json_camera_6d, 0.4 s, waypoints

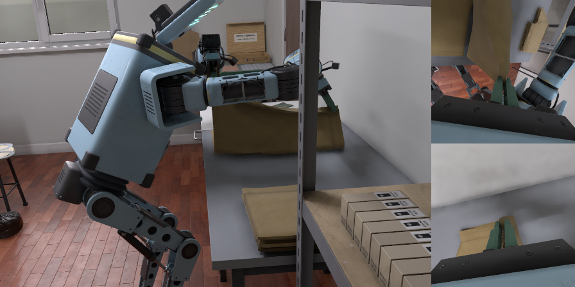R 435 -129 1560, 54 83 12, -4 16 -99, 8. L -3 -194 1514, 8 90 -43, 0 -43 -90, 5. Base. Camera 570, -5 -94 -34
{"right": {"position": [0.435, -0.129, 1.560], "rotation": [0.841, -0.528, -0.116, -0.036, 0.159, -0.987], "gripper": 0.008}, "left": {"position": [-0.003, -0.194, 1.514], "rotation": [0.997, -0.067, 0.036, 0.003, -0.434, -0.901], "gripper": 0.005}, "base": [0.000, 0.000, 0.000]}

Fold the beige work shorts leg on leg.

{"right": {"position": [0.435, -0.129, 1.561], "rotation": [0.841, -0.529, -0.116, -0.036, 0.159, -0.987], "gripper": 0.008}, "left": {"position": [-0.003, -0.195, 1.514], "rotation": [0.997, -0.067, 0.036, 0.004, -0.427, -0.904], "gripper": 0.007}, "base": [0.000, 0.000, 0.000]}
